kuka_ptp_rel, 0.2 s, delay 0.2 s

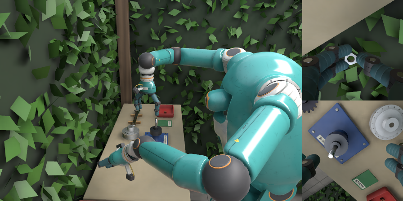R joints 83 57 -59 109 -91 97 -75, 439 -154 166, -1 0 -100, 81 -59 -1, 93, tips 0 -56 145, 12 54 147, -12 55 147. L joints 63 69 -67 111 -142 31 121, 569 165 94, 66 -44 -61, 67 71 22, 6, tips 0 13 145, 12 -9 147, -12 -12 146. Torso joints 470. Base. Camera 355 895 652, 6 -92 -39, -100 -6 -1

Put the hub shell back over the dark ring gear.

R: PTP_REL {A1 -0.97, A2 -2.12, A3 -1.16, A4 -8.10, A5 -2.21, A6 -2.39, A7 -5.12}
R: GRIP(96.9)
L: GRIP(0.0)
